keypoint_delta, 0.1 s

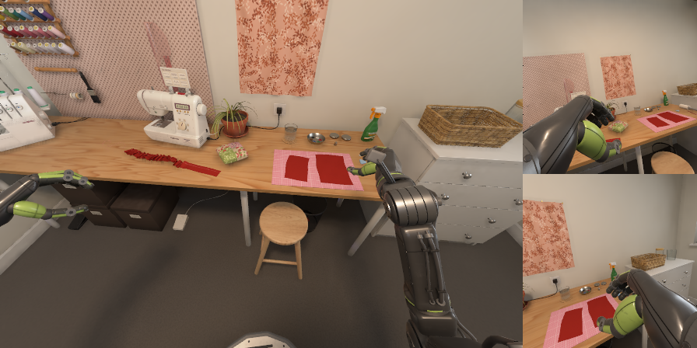R 278 345 420, -27 62 74, 73 -37 58, 46, tips 15 16 124, 21 77 125, 4 77 125, -13 78 121, -28 80 109. L -409 337 283, 64 63 43, -6 60 -80, 36, tips 15 -22 124, 21 -73 126, 4 -72 125, -13 -73 121, -28 -75 109. Base. Head -6 43. Camera 1432, 0 68 73, 100 0 0

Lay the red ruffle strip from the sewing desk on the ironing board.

R501500500497502497503498502t500500500i500500500m500499500r500500500l500500500 L501499499500504498501498505t500500500i500501499m500500500l500500500 B521544490 E499500
